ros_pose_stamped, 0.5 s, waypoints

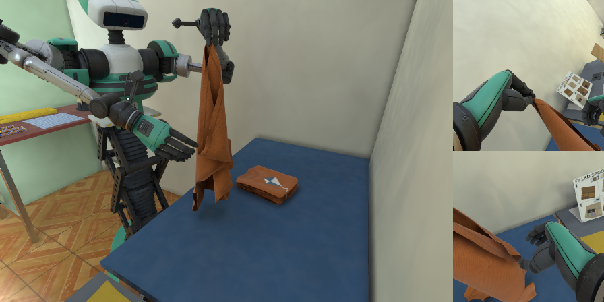R 606 -100 344, 12 81 -58, 98 -18 -4, 43, tips 15 17 124, 21 76 125, 4 76 125, -13 77 121, -28 79 109. L 570 25 595, 59 -39 -71, -58 41 -70, 0, tips 15 -43 124, 22 -49 125, 5 -50 126, -12 -47 122, -28 -49 109. Base. Camera 1094 -450 585, -64 65 -41, 71 70 1
right_pose: {position: {x: 0.6060, y: -0.1003, z: 0.3442}, orientation: {x: -0.688, y: -0.561, z: -0.341, w: 0.308}}
right_gripper: {position: 0.0435}
right_thumb: {thumb_x: 0.0152, thumb_y: 0.0175, thumb_z: 0.1239}
right_index: {index_x: 0.0211, index_y: 0.0757, index_z: 0.1252}
right_middle: {middle_x: 0.0039, middle_y: 0.0761, middle_z: 0.1250}
right_ring: {ring_x: -0.0127, ring_y: 0.0773, ring_z: 0.1213}
right_little: {little_x: -0.0277, little_y: 0.0791, little_z: 0.1095}
left_pose: {position: {x: 0.5700, y: 0.0250, z: 0.5948}, orientation: {x: -0.430, y: 0.818, z: -0.334, w: 0.183}}
left_gripper: {position: 0.0000}
left_thumb: {thumb_x: 0.0145, thumb_y: -0.0427, thumb_z: 0.1243}
left_index: {index_x: 0.0219, index_y: -0.0492, index_z: 0.1253}
left_middle: {middle_x: 0.0048, middle_y: -0.0504, middle_z: 0.1258}
left_ring: {ring_x: -0.0124, ring_y: -0.0474, ring_z: 0.1220}
left_little: {little_x: -0.0278, little_y: -0.0493, little_z: 0.1094}
base: {forward: 0.0000, left: 0.0000, turn_left: 0.000}

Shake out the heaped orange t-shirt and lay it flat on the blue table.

right_pose: {position: {x: 0.6056, y: -0.0887, z: 0.3359}, orientation: {x: -0.688, y: -0.561, z: -0.341, w: 0.309}}
right_gripper: {position: 0.0495}
right_thumb: {thumb_x: 0.0152, thumb_y: 0.0145, thumb_z: 0.1239}
right_index: {index_x: 0.0211, index_y: 0.0797, index_z: 0.1252}
right_middle: {middle_x: 0.0039, middle_y: 0.0791, middle_z: 0.1250}
right_ring: {ring_x: -0.0127, ring_y: 0.0803, ring_z: 0.1213}
right_little: {little_x: -0.0277, little_y: 0.0821, little_z: 0.1095}
left_pose: {position: {x: 0.5700, y: 0.0254, z: 0.5950}, orientation: {x: -0.430, y: 0.818, z: -0.334, w: 0.183}}
left_thumb: {thumb_x: 0.0220, thumb_y: -0.0880, thumb_z: 0.0945}
left_index: {index_x: 0.0178, index_y: -0.0228, index_z: 0.1100}
left_middle: {middle_x: 0.0050, middle_y: -0.0351, middle_z: 0.1169}
left_ring: {ring_x: -0.0123, ring_y: -0.0481, ring_z: 0.1219}
left_little: {little_x: -0.0278, little_y: -0.0492, little_z: 0.1094}
